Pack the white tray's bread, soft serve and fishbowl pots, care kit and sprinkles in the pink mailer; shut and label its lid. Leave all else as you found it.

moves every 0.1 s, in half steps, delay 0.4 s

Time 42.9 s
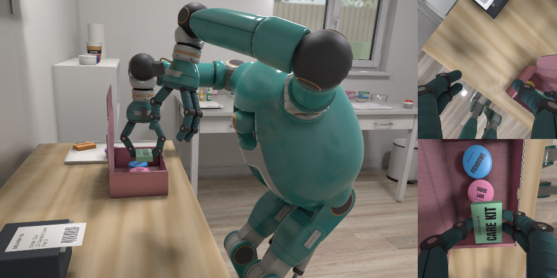C516 R455574482500600500597500523040t500471645i512528647m488529647e445526555 L477543433478596484425494566081t500550646i512451647m488451647e543503392

R496526498
R500514500
hold
hold
hold
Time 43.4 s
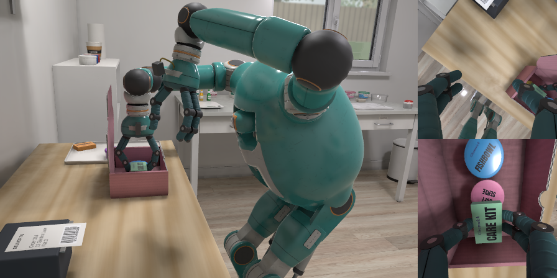C516 R451585481500600500597500523040t500471645i512528647m488529647e445532556 L477543433478596484425494566081t500550646i512451647m488451647e543503392

R500498500t500504499i500496499m500497499
Rt500501500i500499500m500499500
R500498500t500498500i500502500m500502500
R500496500t500497500i500503500m500503500
R500480500t500496500i500504500m500504500
R502462504t500493500i500507500m500507500
R507444522500502498500t500492500i500508500m500508500
R509436547500508498500
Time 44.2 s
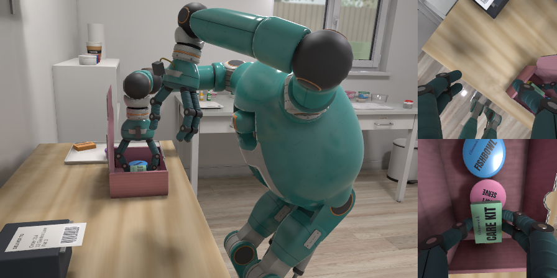C516 R451586481500600500597500523043t500469646i512530647m488530647e445532556 L477543433478596484425494566081t500550646i512451647m488451647e543503392

R497454576500516500500
R484480601502526500500
R477494615502530498500e491490612
R477496615500530498500
R475498613500530500500
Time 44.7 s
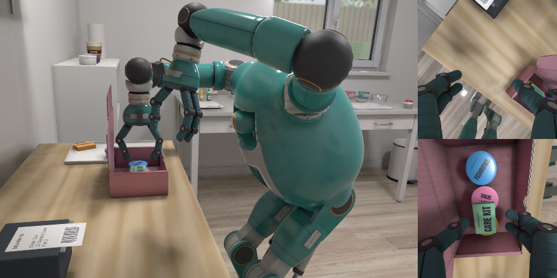C516 R452573488500600499598500519060t500461646i512538647m488538647e443526565 L477543432478596484425494566081t500550646i512451647m488451647e543503392

R471498612502532500500
R457500606502532498500
R442504595500532498500
R421508579500532500500
R406512564502532500500
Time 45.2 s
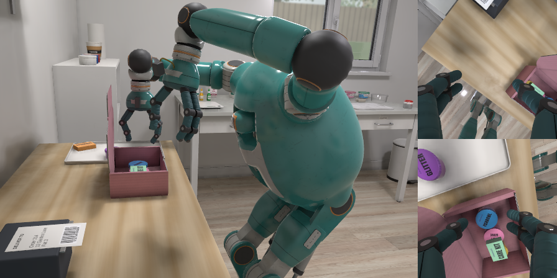C516 R445572519500600499600500490062t500460646i512539647m488539647e443524597 L477543433478596484425494566081t500550646i512451647m488451647e543503392

R398514554502530500500
R399514552500530500500
R397514552500530502500
R397514552502530502500
R399514550502530502500
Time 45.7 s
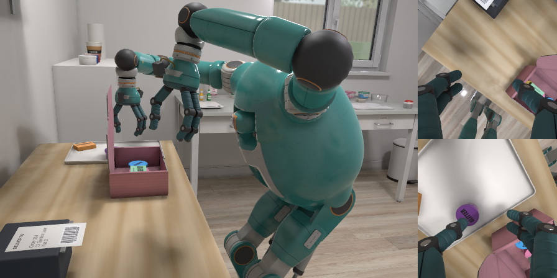C516 R425574541501600500592499461062t500460646i512539647m488539647e449524612 L477543433478596484425494566081t500550646i512451647m488451647e543503392

R401514548500530502500
R415522541500526502500
R436530530500520502500
R463538516
R488538503
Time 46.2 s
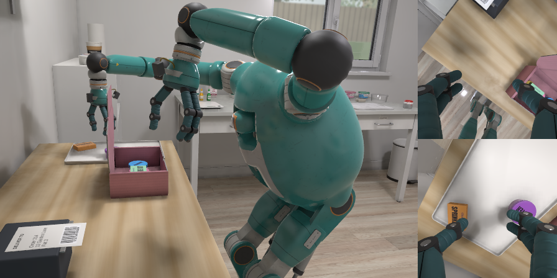C516 R397578555501600500577499436062t500460646i512539647m488539647e447526609 L477543433478596484425494566081t500550646i512451647m488451647e543503392

R500524500
R500508498
hold
hold
R498514498502502500500
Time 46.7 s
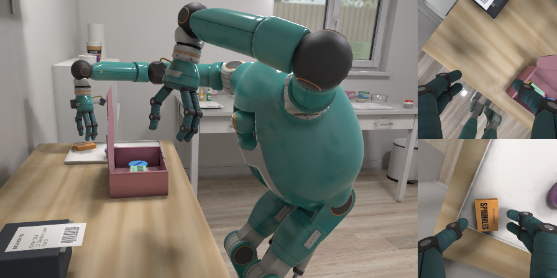C516 R385586561501600500569499427062t500460646i512539647m488539647e446530605 L477543433478596484425494566081t500550646i512451647m488451647e543503392

R494526496
R496534496
R498530500500502500500
R500518500
R500506500
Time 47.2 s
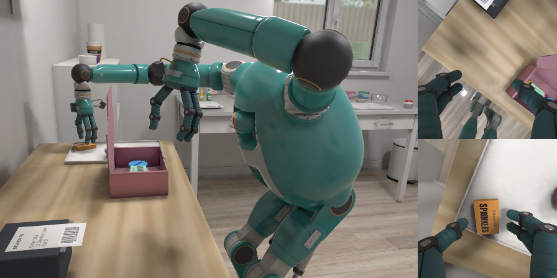C516 R384590560500600500568500427062t500460646i512539647m488539647e445531604 L477543433478596484425494566081t500550646i512451647m488451647e543503392

hold
hold
Rt500504500i500496500m500496500
Rt500512500i500488500m500488500
Rt500512500i500488500m500488500
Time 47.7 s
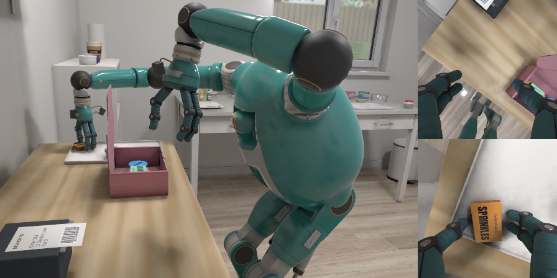C516 R384594560500600500568500426062t500460646i512539647m488539647e445533603 L477543433478596484425494566081t500550646i512451647m488451647e543503392

Rt500512500i500488500m500488500
Rt500504499i500497499m500497499
Rt500506498i500496498m500496498
R500496500t500509497i500494498m500494498
R500480500
R504462498500498500500t500509498i500493499m500493499
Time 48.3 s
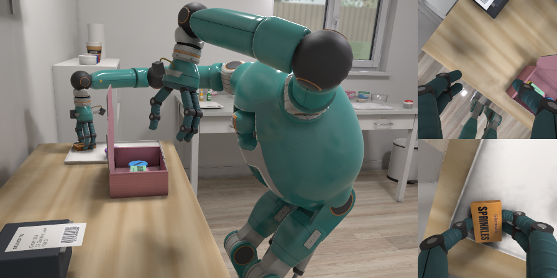C516 R384594560500600500568500426041t500470646i512529647m488529647e445533604 L477543433478596484425494566081t500550646i512451647m488451647e543503392

R517446491500494500500
R535440482500488500500
R564452470500478500500e510472531
R589470457500468500500e512478533
R601480454500466498500
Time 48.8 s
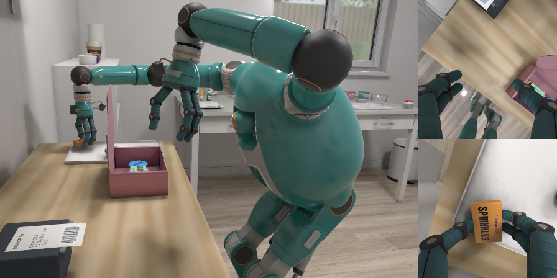C516 R386586559500600500569500428040t500471645i512529646m488529646e445530605 L477543433478596484425494566081t500550646i512451647m488451647e543503392

R601480452500466498500
R603484450500464498500
R601482450498464498500
R601482452500464498500
R601482448500464498500
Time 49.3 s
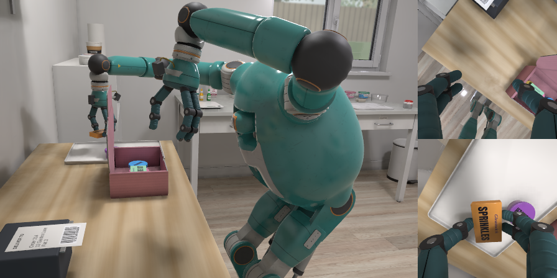C516 R409577549499600501586501449040t500471645i512528647m488529647e448525612 L477543433478596484425494566081t500550646i512451647m488451647e543503392

R592486438498464498500
R581490425500462498500
R562498410500462500500e473502416
R542504398500464500500
R528506396500466498500
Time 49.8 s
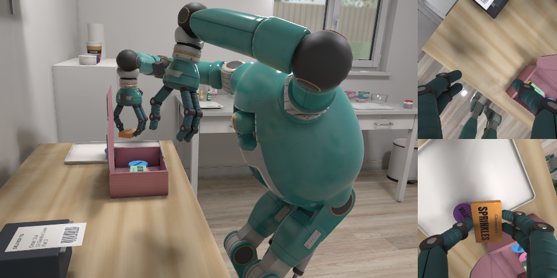C516 R436573535500600500598500482040t500471645i512528647m488529647e447524608 L477543433478596484425494566081t500550646i512451647m488451647e543503392

R522506401498468498500
R517504425498476500500
R511504451498484500500
R505502476500492500500
R502500492
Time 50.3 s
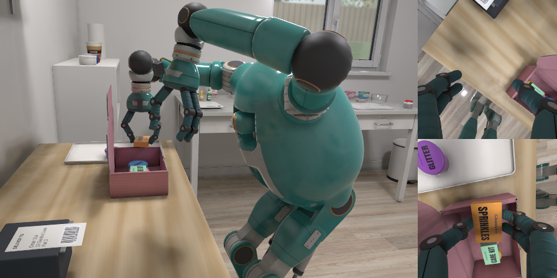C516 R448573508500600500599500515040t500471645i512528647m488529647e441525582 L477543432478596484425494566081t500550646i512451647m488451647e543504392

R500500500498500502500
hold
hold
R494514498
R486532495500500498500
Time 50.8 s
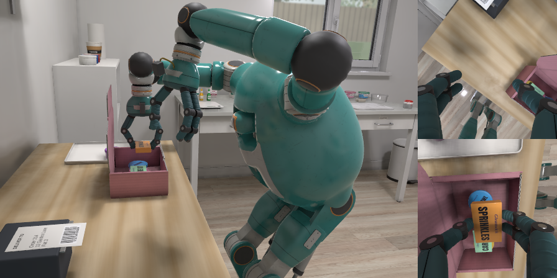C516 R450574501500600500597500523040t500471645i512528647m488529647e441526575 L477543433478596484425494566081t500550646i512451647m488451647e543504392

R484546495
R484552495
R490542497
R496528498
hold
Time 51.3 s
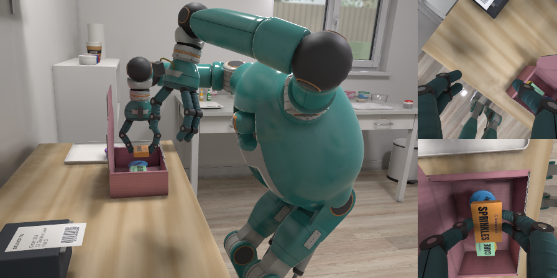C516 R448580501501600500597500523040t500471645i512528647m488529647e441529575 L477543433478596484425494566081t500550646i512451647m488451647e543504392

R500504500
hold
hold
R500498500502500500500t500504499i500496499m500496499
Rt500499500i500499500m500499500 L500498500
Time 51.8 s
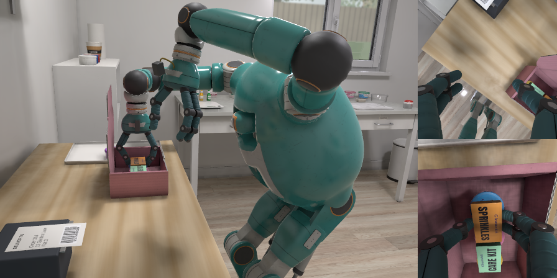C516 R447587500500600500597500523040t500471645i512528647m488529647e442533575 L477543433478596484425494566081t500550646i512451647m488451647e543504392

R500498500t500498500i500502500m500502500
R500496500t500498500i500503500m500503500
R500482500t500497500i500505500m500505500
R502464502t500493500i500508500m500508500 L500500504
R507442512498498502500t500485500i500515500m500515500 L497508518
R511422521496496504500t500484500i500516500m500515500 L494516540
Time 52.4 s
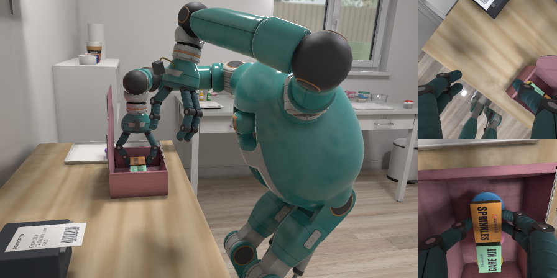C516 R447586500500600501597499523044t500469645i512530647m488530647e442533575 L477543433478596484425494566081t500550646i512451647m488451647e543504392

R505406524487486509500 L490526569
R499398522477474515500m500506500 L486532593
R495394520473468518500 L483536605
R491394517471468520500e512456565 L483538611e396502556
R491394517471468520500t500499500 L483540611
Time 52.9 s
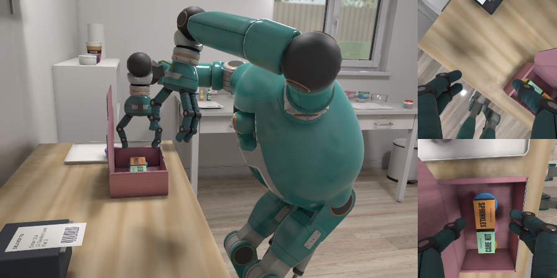C516 R448568504496600495596505528077t500452645i512547647m488546647e441524580 L476546441478596484425494566081t500550646i512451647m488451647e535504394

R489394519471466520500 L485540611
R479402519467464520500 L483540609
R465416516465462522500 L483538611
R441456512466462524500 L483538607e426512596
R423496507471466522500 L486534599500500502500e440508590
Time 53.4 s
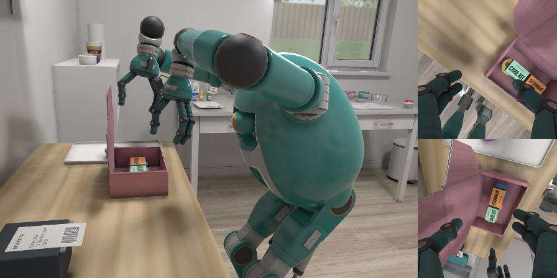C516 R445539508484593465580532550081t500450645i512549647m488549647e445513597 L471557471478596484425494566081t500550646i512451647m488451647e507506410

R430516504477476515500 L489528577
R452516501485484509500 L493518552
R478508499 L496508526502500500500
R494504498498498502500
hold
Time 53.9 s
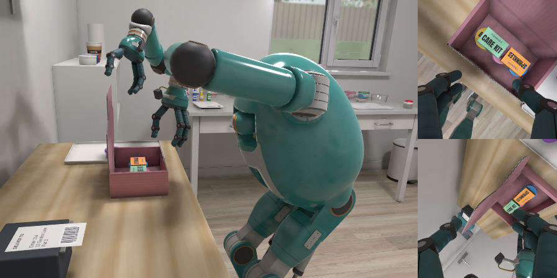C516 R430529510485575436554561558082t500450645i512549647m488549647e449521612 L467566498478596483425495566081t500550646i512451647m488451647e488510434

hold
R504518494 L496520496
R507534488500502502500 L492542496
R505542484 L492556496
R503540486e502512504 L496558498500502500500
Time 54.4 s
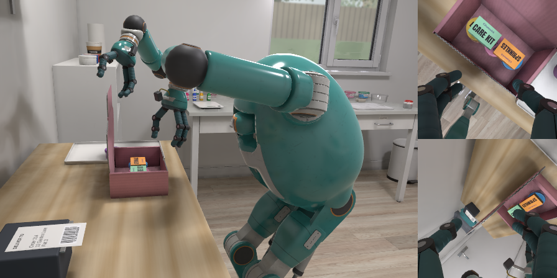C516 R427530510486573433551564558082t500450645i512549647m488549647e449524613 L466567502478596484425494566081t500550646i512451647m488451647e486511437

R503536486500494504500 L500546502502516500500
R505528486502488508500 L500530506502530498500
R505518486503480514500 L500522506502536498500
R503502488503474520500 L500514504502534498500
R503498490505470522500 L500508502502520498500
